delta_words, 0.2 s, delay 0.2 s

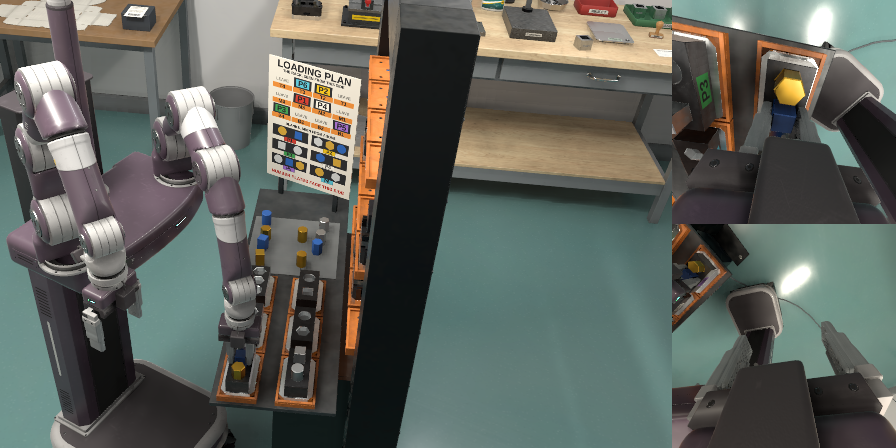R -349 1039 999, 0 100 1, -47 1 -88, 94. L -132 1329 1199, 0 100 0, -100 0 5, 33. Base. Camera 1399, 4 60 80, 100 -7 0

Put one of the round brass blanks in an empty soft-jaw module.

R right 0 tipaway 0 L right 9 up 44 away 36 ccw 3 open 7 B500500500
